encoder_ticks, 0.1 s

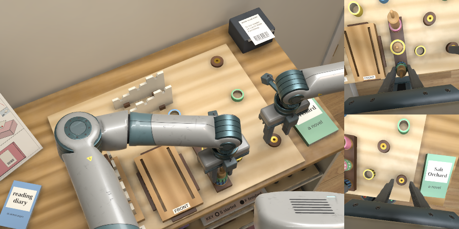R joints 85 60 -95 133 -98 85 -106, 440 -281 62, 0 0 -100, 0 -100 0, 54. L joints 91 5 -100 119 86 -81 114, 398 -70 71, 0 0 -100, 0 -100 0, 39. Torso joints 666. Base. Camera -10 209 1279, 47 -17 -87, -42 -90 -5
3012,2726,970,3564,928,3017,843,54,3089,2108,913,3405,3031,1126,3348,39,666,0,0,2048

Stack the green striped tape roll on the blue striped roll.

2989,2722,961,3554,901,3002,841,54,3084,2109,908,3406,3023,1129,3349,35,666,0,0,2048
